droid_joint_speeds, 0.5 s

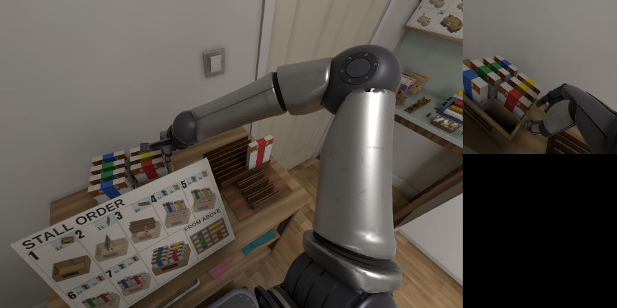R joints 140 33 37 113 -100 -29 96, 529 -40 230, 3 35 -93, 100 -7 0, 19, tips 13 18 105, 12 61 105, 5 37 62, -8 34 55. Torso joints 819. Base. Head -29 49. Camera 120 -39 649, 58 -32 -75, -48 -88 0

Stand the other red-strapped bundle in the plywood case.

[0.36, 0.73, -0.35, 0.05, 0.42, -0.15, -1.14, 0.77, 0.000, 0.000, 0.000, 0.000, 0.000, 0.000, 0.000, 0.000, 0.000, 0.000, 0.000, 0.000, 0.000, 0.000, 0.000, 0.000, 0.00, 0.00]
